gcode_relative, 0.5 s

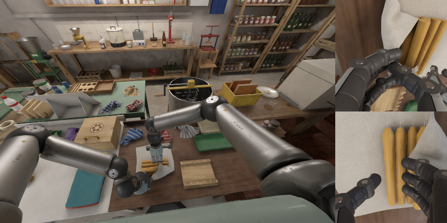R 430 26 78, -8 -1 -100, -100 -1 8, 30, tips 0 -24 145, 23 23 147, 0 23 147, -23 23 147. L 293 90 100, 24 -20 -95, 97 5 24, 0, tips 0 5 145, 23 5 144, 0 -10 150, -23 5 144. Base. Camera 135 -8 817, 68 -8 -73, -11 -99 0

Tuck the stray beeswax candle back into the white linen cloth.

T1 G91 G1 X4.0 Y5.1 Z-10.4 A-0.1 B-0.8 C0.0 S30.2
T2 G91 G1 X-8.8 Y4.1 Z-9.1
